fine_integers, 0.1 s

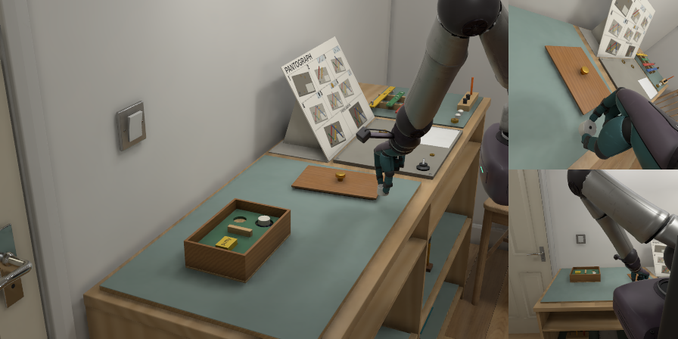R 361 -73 81, 1 -3 -100, 41 -91 3, 12, tips 15 28 124, 15 66 125, 7 44 65, -10 41 57, -22 41 52. Base. Camera 266 1434 768, 24 -88 -40, -97 -26 -2
36111,-7261,8127,30449,6451,76,1183,1520,2778,12391,1508,6564,12509,687,4358,6472,-959,4079,5733,-2151,4084,5242,0,0,0

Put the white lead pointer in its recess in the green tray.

40885,-4084,11297,30146,6113,138,0,1593,3599,12215,1612,5796,12334,687,4458,6272,-1059,4179,5633,-2150,4184,5042,-4,-4,-1
